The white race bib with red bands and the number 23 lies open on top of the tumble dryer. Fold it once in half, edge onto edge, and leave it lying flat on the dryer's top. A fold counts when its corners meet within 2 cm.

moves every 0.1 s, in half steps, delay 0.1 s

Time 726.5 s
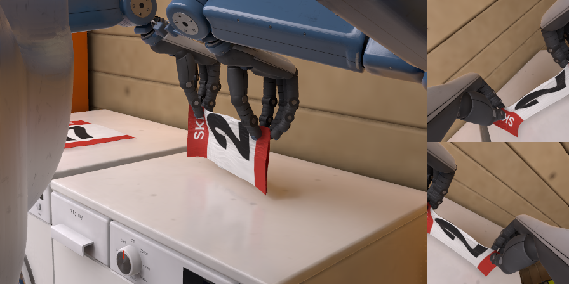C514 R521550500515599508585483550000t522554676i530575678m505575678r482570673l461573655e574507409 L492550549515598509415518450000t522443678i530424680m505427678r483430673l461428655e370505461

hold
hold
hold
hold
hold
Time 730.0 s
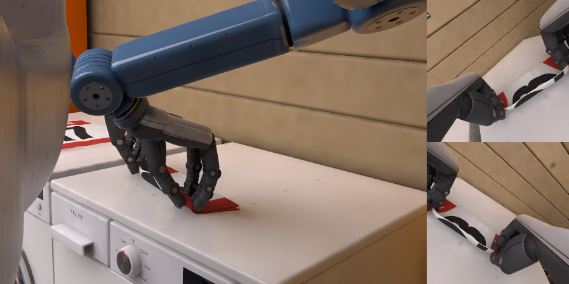C514 R486578480518598511584479550000t522554676i530575678m505574678r482570673l461573655e551485437 L458578528518598510416521450000t521444678i530424680m505427678r483430673l461428655e329526447

R491496491496500506500t500497500i500505500m500507501r499510501l498510501 L491496491495500508500t500499498i500497500m500493500r499490501l498491501
R487496491495500510500t499487501i500514500m500518501r500517501l497520501 L489496491495500510500t500513498i500485499m500487499r500483501l499482501
R487498491495500512500t499482501i500520500m500516500r500521500l500524500 L487496489495500512500t500520499i499480500m500480501r500480500l500479500
R487496491493500512500i500517500m500514499r501514499l501513499 L485496489493500512500t500520500i500482499m500482501
R487496491493500510500m500508500r500511499l502509499 L487496489493500510500t500511500r500489499l501489499
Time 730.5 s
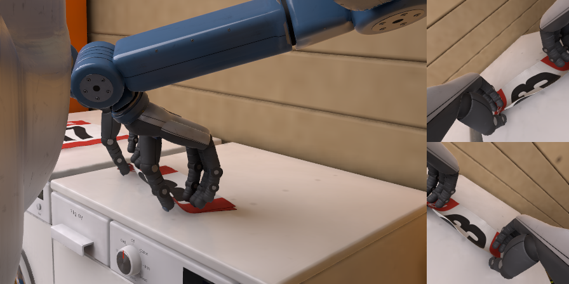C514 R483578479511599507585487550030t521540677i530591678m505591678r482589673l459595656e553485436 L455578526511599507415513450027t522458677i530408679m505410678r482411673l460408655e329524448

R487498489493500510500r500507500 L485498491493500510500i500497499r500493500
R485500489495500510500 L485498491493500512500
R487500491495500510500l500502500 L487498491495500512500
R487500491493500510500 L487500489495500510500
R487500491493500510500 L487502489493500510500
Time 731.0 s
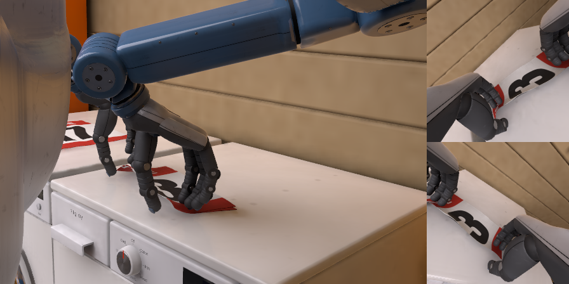C514 R479578476503600502586497551040t521536677i530597678m505597678r482598673l461600655e555486434 L451579524501600501414502449041t522464677i530403678m505403678r482402673l461400655e329520450

R485502489495500510500 L487502491493500510500
R487504489495500510500 L489502491495500508500
R489502491495500508500 L489500491495500508500
R492492495498500506500 L490492493
R494482496e500488502 L494482498
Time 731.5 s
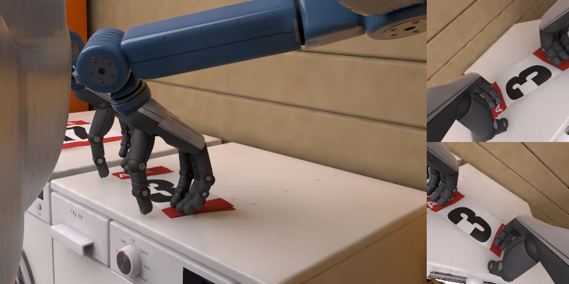C514 R476579474495600497586506551040t521536677i530597678m505597678r482598673l461601655e557487433 L448579522494600497414493449041t522464677i530403678m505402678r482402673l461400655e330518452

R500466494500500500500 L496466502
R503448492 L496448504
R505434486500500498500 L493432510502500498500
R509426481502500496500e508458499 L489424513502500496500
R512424477502500494500e502434504 L485422519502502494500
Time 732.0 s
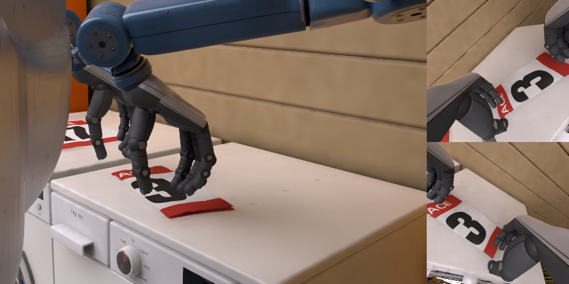C514 R477567472495600498586506551040t521536677i530597678m505597678r482598673l461601655e559482432 L447568523495600497414494449041t522464677i530403678m505402678r482402673l461400655e329514453

R512426475502498494500e499408508 L482424523502500494500
R510436473500498494500e494406506 L482436523502500496500
R510446475500500494500e492420503 L485446519502500496500
R507462481e494438502 L489462513
R505474488500500496500e490456503 L491474507502500498500
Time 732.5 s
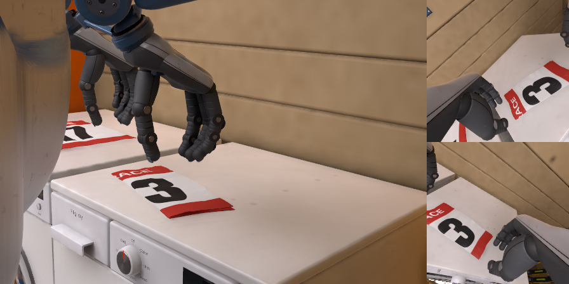C514 R480551466499600501586500551040t521536677i530597678m505597678r482598673l461601655e560462432 L443552529499600500414499449041t522464677i530403678m505402678r482402673l461400655e326507455

R503488492 L496488502
R500494496
hold
hold
hold
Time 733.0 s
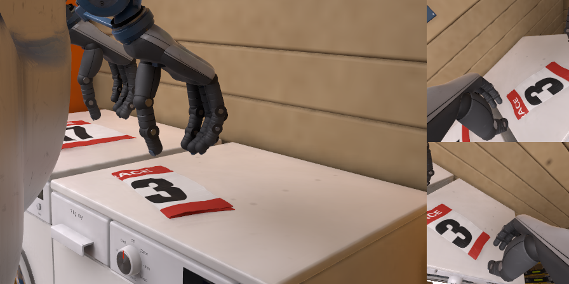C514 R481549465500600501586499551040t521536677i530597678m505597678r482598673l461601655e559456432 L442550530500600500414500449041t522464677i530403678m505402678r482402673l461400655e325506455

hold
hold
hold
hold
hold
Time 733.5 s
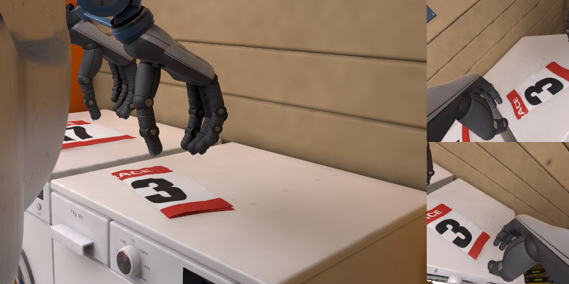C514 R481549465501600500586499551040t521536677i530597678m505597678r482598673l461601655e559456432 L442550530500600500414500449041t522464677i530403678m505402678r482402673l461400655e325506455

hold
hold
hold
hold
hold
